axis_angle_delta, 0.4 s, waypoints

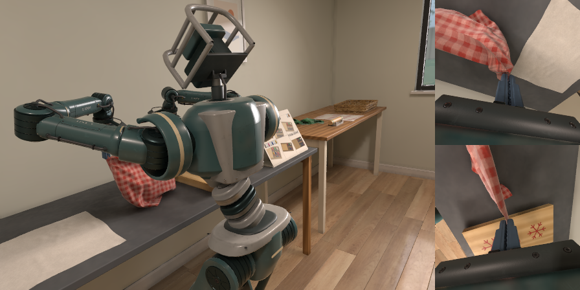R 467 -117 1057, 21 0 -98, 98 0 21, 2. L 469 181 1064, 22 -1 -98, -14 99 -4, 2. Base. Camera -569 630 1336, 68 -69 -25, -73 -68 -8

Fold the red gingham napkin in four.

right position: 3.6 -0.7 3.0; rotation: 0.00 -1.00 -0.02 3.2; gripper: 0.0
left position: 3.5 0.0 2.5; rotation: -0.23 -0.15 0.96 16.3; gripper: 0.0
base: 0.0 0.0 0.0
